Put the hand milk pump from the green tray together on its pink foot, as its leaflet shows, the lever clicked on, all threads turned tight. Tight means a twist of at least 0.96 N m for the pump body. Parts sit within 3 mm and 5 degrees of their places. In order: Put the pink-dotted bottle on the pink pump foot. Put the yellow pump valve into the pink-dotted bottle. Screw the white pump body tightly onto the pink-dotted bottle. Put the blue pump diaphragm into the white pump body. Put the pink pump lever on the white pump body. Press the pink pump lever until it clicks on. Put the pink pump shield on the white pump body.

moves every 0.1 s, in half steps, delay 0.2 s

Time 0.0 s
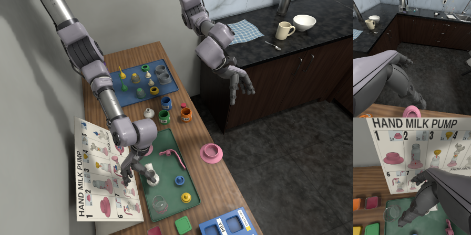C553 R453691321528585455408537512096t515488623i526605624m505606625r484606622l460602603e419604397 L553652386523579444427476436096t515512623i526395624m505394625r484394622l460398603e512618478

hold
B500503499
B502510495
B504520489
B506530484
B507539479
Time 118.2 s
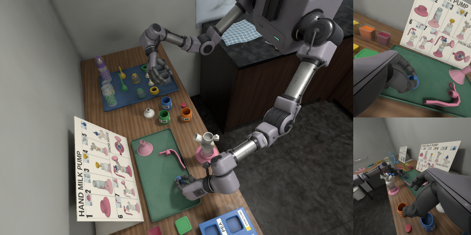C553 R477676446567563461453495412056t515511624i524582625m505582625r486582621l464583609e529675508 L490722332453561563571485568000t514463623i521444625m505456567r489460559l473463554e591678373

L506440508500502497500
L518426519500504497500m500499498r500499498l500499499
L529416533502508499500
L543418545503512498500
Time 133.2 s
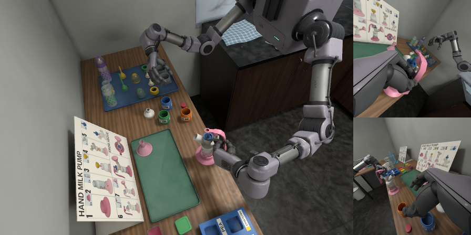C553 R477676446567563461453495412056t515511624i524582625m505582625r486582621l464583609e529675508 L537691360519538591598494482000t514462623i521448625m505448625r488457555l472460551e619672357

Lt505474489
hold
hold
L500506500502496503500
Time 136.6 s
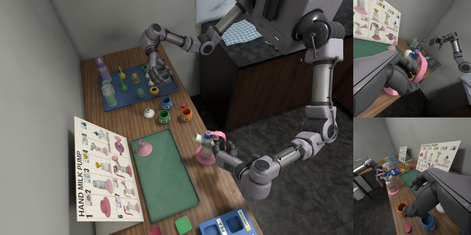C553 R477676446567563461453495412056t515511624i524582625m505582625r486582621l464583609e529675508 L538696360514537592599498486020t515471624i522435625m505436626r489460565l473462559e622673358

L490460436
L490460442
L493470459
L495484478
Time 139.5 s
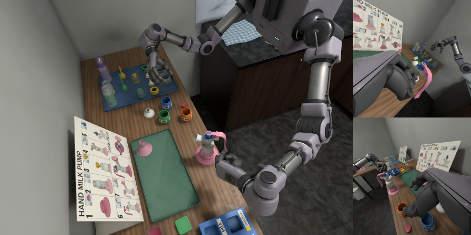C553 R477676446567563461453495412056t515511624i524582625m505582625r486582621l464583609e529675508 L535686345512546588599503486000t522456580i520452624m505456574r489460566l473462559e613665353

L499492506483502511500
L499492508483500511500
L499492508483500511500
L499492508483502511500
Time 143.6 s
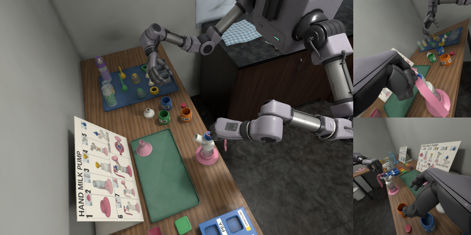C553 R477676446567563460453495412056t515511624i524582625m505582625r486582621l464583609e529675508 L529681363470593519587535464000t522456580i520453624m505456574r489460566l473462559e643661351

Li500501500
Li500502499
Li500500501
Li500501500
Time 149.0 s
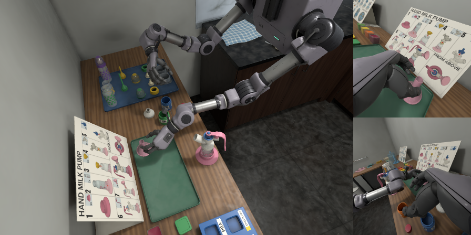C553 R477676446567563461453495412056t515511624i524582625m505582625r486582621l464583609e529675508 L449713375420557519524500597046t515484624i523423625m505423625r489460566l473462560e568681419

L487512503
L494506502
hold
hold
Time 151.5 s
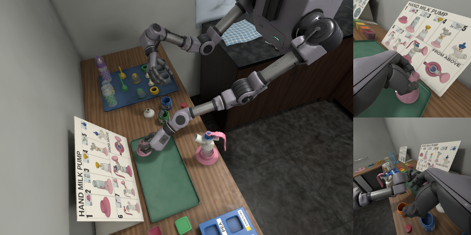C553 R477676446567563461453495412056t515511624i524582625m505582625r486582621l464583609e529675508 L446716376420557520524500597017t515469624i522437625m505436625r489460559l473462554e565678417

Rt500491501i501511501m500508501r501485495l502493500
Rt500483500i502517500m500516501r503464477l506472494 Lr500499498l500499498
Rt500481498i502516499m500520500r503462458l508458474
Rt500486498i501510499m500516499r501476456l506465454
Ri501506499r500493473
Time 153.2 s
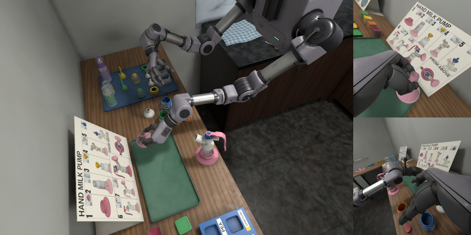C553 R477676445567562459453494412096t515492624i526602625m505602625r489540566l473537560e529676508 L451700379418550529516472595017t515469624i522437625m505436625r488458556l472460551e568681423

R495496448467516503500 L536466520557484501500
R493496437457520506500 L535466518557484501500
R491496433452524507500 L536468520557486498500
R487496439452524507500 L536468520557486498500
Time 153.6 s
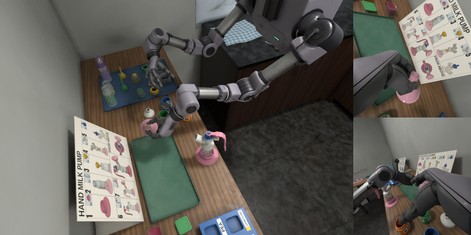C553 R476675434559552439444472422096t515491624i526602625m505602625r489540566l473537560e534680506 L458692384414534537507435576017t515469624i522437625m505436625r488458556l472460551e571684423

R485498446452524507500 L535466518557484498500
R481500454452524507500 L535468518556484499500
R480500462454524506500 L535468518556484499500
R480502468460522504500 L535468518556486499500
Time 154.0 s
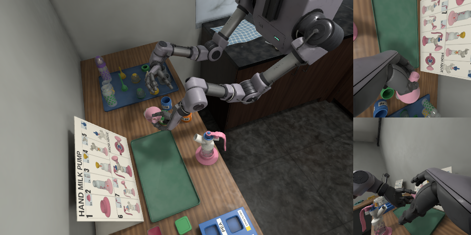C553 R472673421544528415435445448096t515491624i526602626m505602625r489540566l473537560e540684504 L466683389409518538500409542017t515469624i522437625m505436625r488458556l472460551e574686422

R484502477470516504500 L533470520556486499500
R490500485481510502500 L531472516550486499500
R495500494491506502500 L523480513538490500500
L515488509526494500500
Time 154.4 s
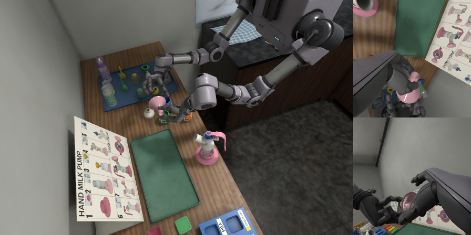C553 R468672415533508406431434470096t515491624i526602626m505602625r489540566l473537560e541684502 L473676394406503533498400503017t515469624i522437625m505436625r488458556l472460551e578689419

L507494502513496500500
hold
hold
hold
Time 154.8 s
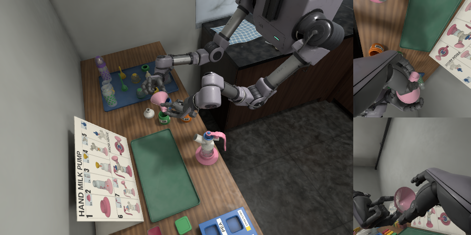C553 R468672415532507405431433472096t515491624i526602626m505602625r489540566l473537560e541684502 L475674395405499530498400491017t515469624i522437625m505436625r488458556l472460551e580690418

R503500488502496499500
R504502476502492499500
R505500471500492500500
R507502474
R506502482
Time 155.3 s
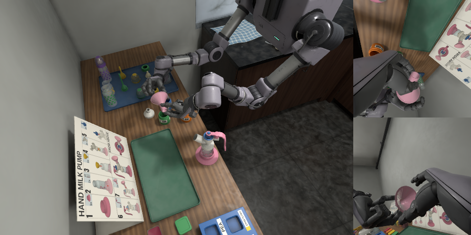C553 R469673412535507407432433469096t515491624i526602626m505602625r489540566l473537560e538681500 L475674395405499530498400491017t515469624i522437625m505436625r488458556l472460551e580690418

R504502489
R501500494
Lt505468486r500499500l500499500
hold
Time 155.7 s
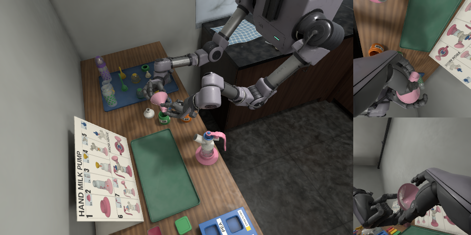C553 R470673408536507407432433469096t515491624i526602626m505602625r489540566l473537560e539680498 L475674395405499530498400491017t515469624i522437625m505436625r488458556l472460551e580690418

Rt500503500i500499500m500498500
Rt500507500i500496500m500494500
Rt500509500i499493500m500491500
Rt500510500i499491500m500490500
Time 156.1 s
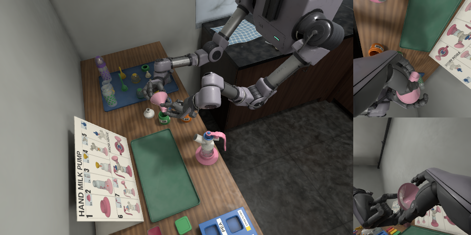C553 R470673408536507407432433469093t515493624i525601626m505601625r489540566l473537560e539680498 L475674395405499530498400491017t515469624i522437625m505437625r488457556l472460551e580690418

Rt500510500i499490500m500490500
Rt500511500i499490500m500490500
Rt500502500i500502500m500489500
Rt500508500i500499500m500499500r500500499l500500499
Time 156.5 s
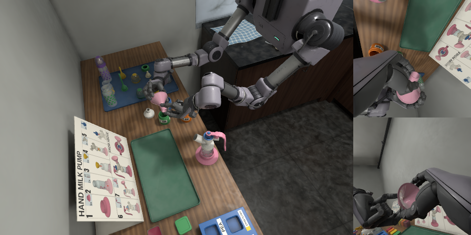C553 R470673408536507407432433469070t515504624i524590626m505589625r489540566l473537560e539680498 L475674395405499530498400491017t515469624i522437625m505437625r488457556l472460551e580690418

Rt501515500i500495500m500498499r500500497l500500498
Rt501521499i499492500m500495499l500500497
Rm500492499r500500497
Rt501519499i499490500m500490499r500500497l500500498
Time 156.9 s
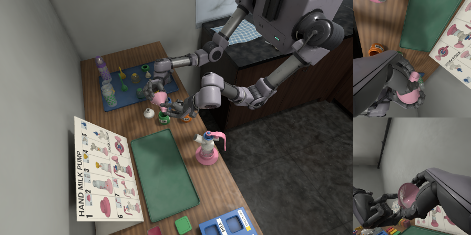C553 R470673408536507407432433469067t515507624i524591625m505588625r489540564l473537558e539680498 L475674395405499530498400491017t516469624i522437625m505437625r488457556l472460551e580690418

Rt501518499r500500497l500500498
Rr500500497l500500498
hold
Rr500501497l500501498 Lt503475490i499514495m500513494
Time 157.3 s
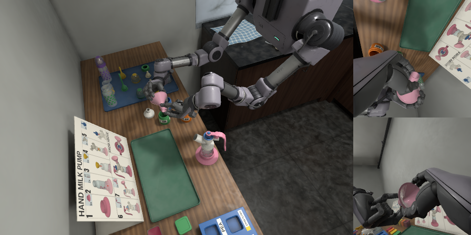C553 R470673408536507407432433468066t515508624i524590625m505587625r489540560l473537555e539680498 L475674395405499530498400491017t516469624i522437625m505437625r488457556l472460551e580690418

Lt501491498i500505499m500504499
Lt500501500i500499500m500499500
Rr500501498l500501498
Li500499500m500499500
Lt500500499i500499500m500499500
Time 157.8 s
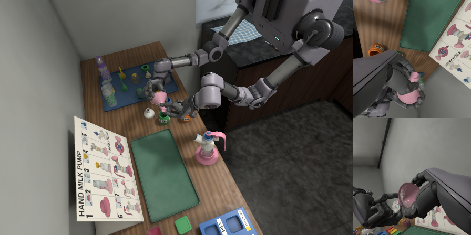C553 R470673408536507407432433468066t515508624i524590625m505587625r488541557l473538553e539680498 L475674395405499530498400491021t515472625i522436625m505436625r488457556l472460551e580690418

Lt500502500i500497500m500497500
Rr500501500l500501499 Lt500506500i501494500m500494500r500501503l500501502
Lt500509500i501491500m500491500r500501505l500501504
Lt500508500i501492500r500501505l500501504
Lr500501505l500501504
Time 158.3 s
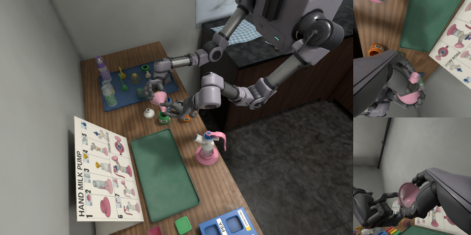C553 R470673408536507407432433469066t515508624i524590625m505587625r488543556l472540551e538680498 L475674395405499530498400491030t515476624i522431625m505431625r488458557l472460552e580690418

Lr500501505l500501504
L503500500r500501504l500501503
L519500495l500501502
L539500487
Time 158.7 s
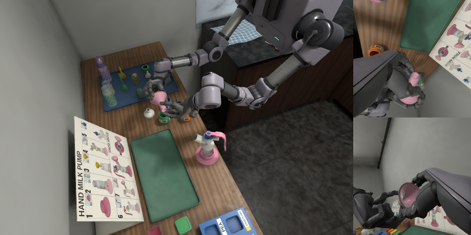C553 R470673408536507407432433469066t515508624i524590625m505587625r488543556l472540551e539680498 L475674395405499530498400491042t515482624i523425625m505425625r489459564l473462558e580690418

L546500484t500499500
L543500487
L533500490
L521500494
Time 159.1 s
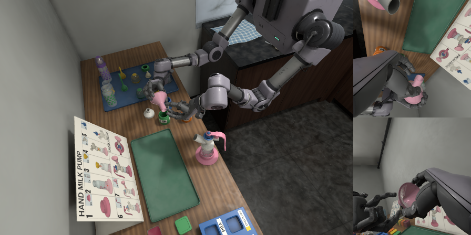C553 R470673408536507407432433468066t515508624i524590625m505587625r488543556l472540551e538680498 L483674392405500530498400491042t515482624i523425625m505425625r489460566l473462559e587694414

hold
L502500499
hold
hold
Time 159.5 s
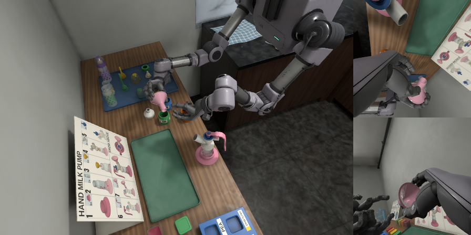C553 R470673408536507407432433469066t515508624i524590625m505587625r488543556l472540551e538680498 L487674391405499530498400491041t515482624i523425625m505425625r489460566l473462559e589695412

L500472500
L500446500
L499458498
hold
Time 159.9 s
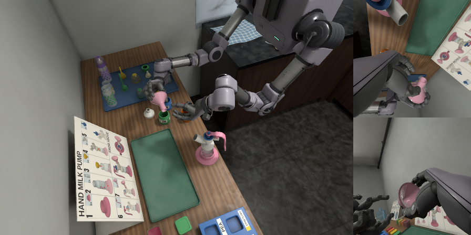C553 R470673408536507407432433469066t515508624i524590625m505587625r488543556l472540551e539680498 L488670391405499530498400491041t515481624i523424625m505425625r489460566l473462559e586693411

L501500502
hold
hold
hold
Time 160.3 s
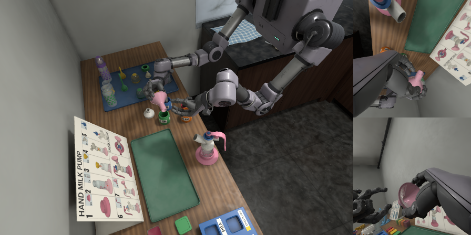C553 R470673408536507407432433469066t515508624i524590625m505587625r488543556l472540551e539680498 L487667391405499530498400491041t515481624i523424625m505425625r489460566l473462559e585693410

L500500500 B501502505
B506508518
B512515536
B517522550
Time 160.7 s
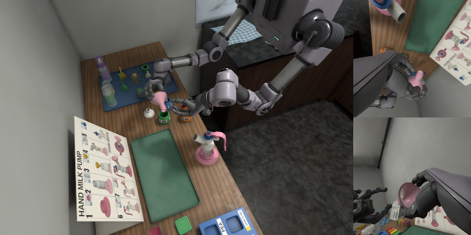C553 R470673406537508407433433468066t515508624i524590625m505587625r488543556l472540551e538680494 L488667389404499529498400491041t515481624i523424625m505425625r489460566l473462559e587693408

B519525558
R502500499 B519525559
Rt502518499 B516522552
B512516539
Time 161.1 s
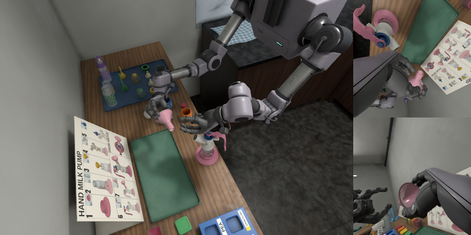C553 R480673371551507414439433458066t515508624i524590625m505587625r488543556l472540551e533680468 L500666358401499514499400491041t515481624i523424625m505425625r489460566l473462559e595693391

B507509523
hold
hold
hold
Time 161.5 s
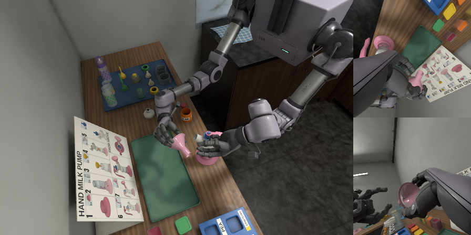C553 R490673350560507420443433452066t515508624i524590625m505587625r488543556l472540551e532680456 L512666339400499504500400491041t515481624i523424625m505425625r489460566l473462559e601693384

hold
hold
hold
hold
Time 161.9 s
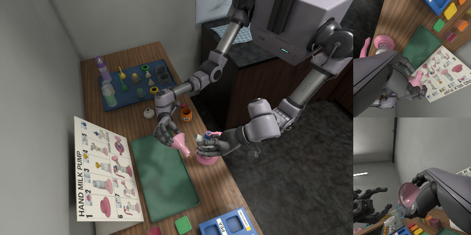C553 R490673352559507420443433452066t515508624i524590625m505587625r488543556l472540551e532680456 L511667340400499504500400491041t515481624i523424625m505425625r489460566l473462559e600693385

hold
hold
R501504512516490500500 L516518500494508499500
R500508523532482502500 L533538500489518499500
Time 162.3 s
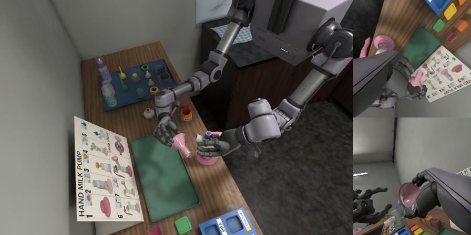C553 R490673352559507420443433452066t515508624i524590625m505587625r488543556l472540551e532680456 L511667340400499504500400491041t515481624i523424625m505425625r489460566l473462559e601693385

R502510529539478505500 L543548499486522498500
R501510530542476505500 L544550498484522500500
R499510531544476504500 L540546499484522500500
R499510531547474504500 L534540501487520500500
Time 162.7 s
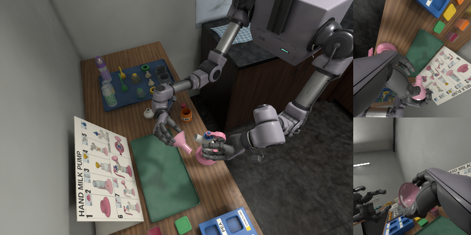C553 R491675357569526433452446430066t515508624i524590625m505587625r488543556l472540551e530679457 L518675340401501516499400500041t515481624i523425625m505425625r489460566l473462559e615697380

R502510529545474505500 L526528500492514499500
R501510527544476504500 L516518500494508499500
R500512526541478503500 L507508499497504500500
R501510524537478504500
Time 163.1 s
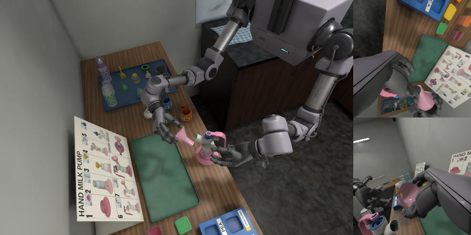C553 R491679365578547459469473409066t515508624i524590625m505587625r488543556l472540551e524672454 L525683341404504528499400509041t515481624i523424625m505425625r489460566l473462559e626698376

R502508516528482503500 L499500498
R503504510518488504500
R502502506
hold
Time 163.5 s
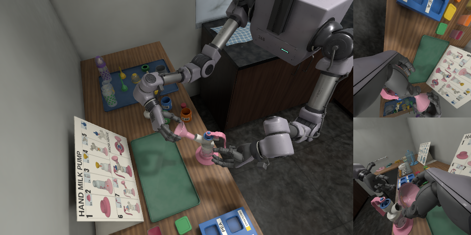C553 R491681370581556483483496402066t515508624i524590625m505587625r488543556l472540551e520664450 L525683341405504529499400509041t515481624i523424625m505425625r489460566l473462559e626697376

R500502500500500500500
R499500498 L500500500
hold
hold
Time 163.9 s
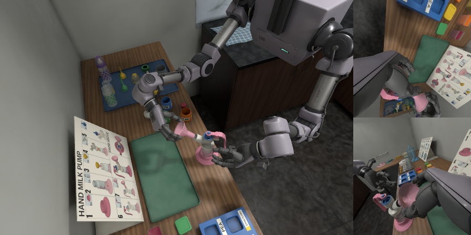C553 R492682371581557485484497401066t515508624i524590625m505587625r488543556l472540551e520664450 L526683341404504529499400509041t515481624i523424625m505425625r489460566l473462559e626697376

hold
hold
L498500501
hold
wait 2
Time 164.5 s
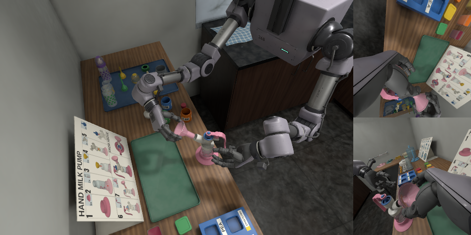C553 R491681371581557485484497401066t515508624i524590625m505587625r488543556l472540551e520664450 L525683341404504529499400509041t515481624i523424625m505425625r489460566l473462559e626698376

R503502500
R506506501
R511508501
R514510499
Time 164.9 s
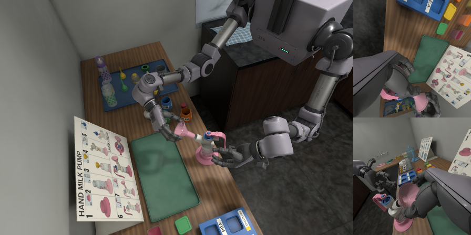C553 R492682371581557485484497401066t515508624i524590625m505587625r488543556l472540551e521665450 L525683341404504529499400509041t515481624i523424625m505425625r489460566l473462559e626698376

R516512498
R519514498
R520514497
R520512497
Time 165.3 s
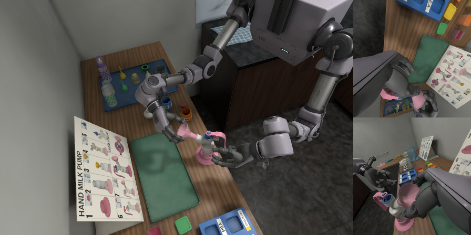C553 R496685370581557485484497401066t515508624i524590625m505587625r488543556l472540551e524668450 L525683341404504529499400509041t515481624i523424625m505425625r489460566l473462559e626698376

R515510496
R509506498
R503504500
hold
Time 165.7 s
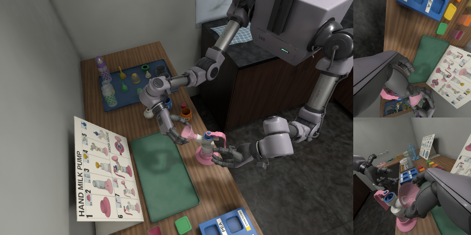C553 R499687370581557485484497401066t515508624i524590625m505587625r488543556l472540551e527671449 L525683341404504529499400509041t515481624i523424625m505425625r489460566l473462559e626698376

Rt500518499
hold
hold
hold
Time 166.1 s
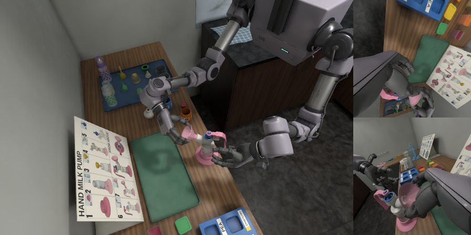C553 R499687370581557485484497401066t515508624i524590625m505587625r488543556l472540551e527671450 L525683341404504529499400509041t515481624i523424625m505425625r489460566l473462559e626698376

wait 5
Rt501511500i500494501m500494499
Rt500502500i500499500m500499500
Rt500499500i500501500m500501500
hold
Rm500501500
Rt500499500i500501500m500501500
Rt500496500i500504500m500504500
Rt501491500i501508500m500507500r500498504l500499503
Rt501489500i501508500m500509500r500497506l500499504
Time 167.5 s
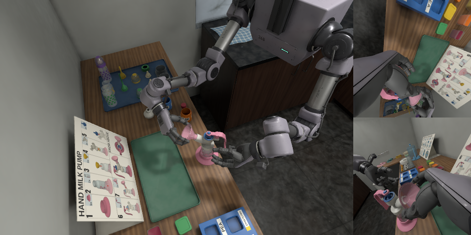C553 R499687370581557485484497401071t514505624i525592625m505590625r488543556l472540551e527671450 L525683341404504529499400509041t515481624i523424625m505425625r489460566l473462559e626698376

Rt501490500i501506500m500510500r500497507l500499504
Ri500504500m500506500r500499506l500499505
Ri500501500l500499504
R494494502l500499504
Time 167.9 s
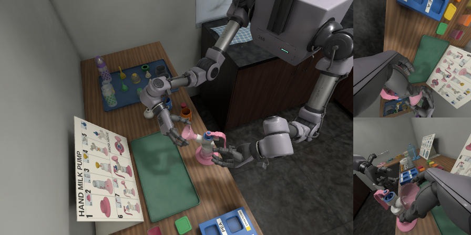C553 R499687370581557485484497401094t515492624i526602625m505601625r489540563l473539555e527671450 L525683341404504529499400509041t515481624i523424625m505425625r489460566l473462559e626698376

R475480504r500500501
R458464508
R446448509
R447448511 L500500500
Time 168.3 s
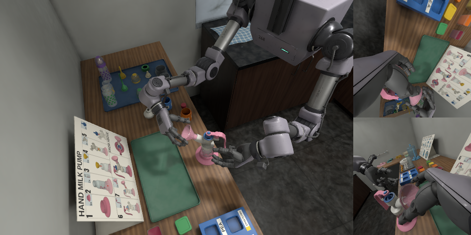C553 R496684371581557485484497401096t515491624i526602625m505602625r489540565l473538560e522667450 L526683341404504529499400509041t515481624i523424625m505425625r489460566l473462559e626698376

R461460508
R477474506
R491488502
hold
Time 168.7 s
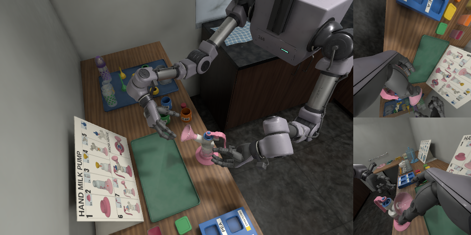C553 R485674372581557485484497401096t515491624i526602625m505602625r489540566l473538560e515657450 L525683341404504529499400509041t515481624i523424625m505425625r489460566l473462559e626698376

hold
hold
hold
hold
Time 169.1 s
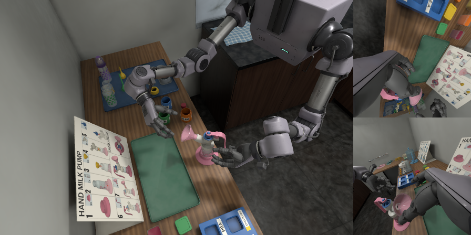C553 R485673373581557485484497401096t515491624i526602625m505602625r489540566l473538560e514657450 L525683341404504529499400509041t515481624i523424625m505425625r489460566l473462559e626698376

R487486503 L504500476t500503500i500498500m500497500
R474474505 L507500451t500506500i501494500m500493500
R467466503 L508498435t500509500i501491500m500491500
R472470504 L508500435t500511500i501489500m500490500
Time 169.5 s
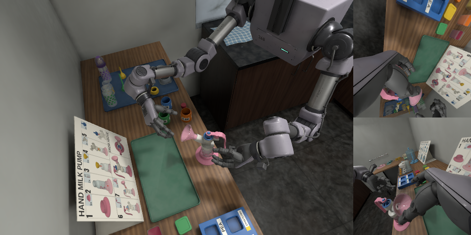C553 R483671373581557485484497401096t515491624i526602625m505602625r489540566l473538560e512653450 L526684338404504529499400509044t515483624i523423625m505423625r489460566l473462559e628695371

R481480505 L509500440t500511500i501490500m500490500
R485488504 L509500444t500508500
R493494501 L506500459
L503500472i500499500
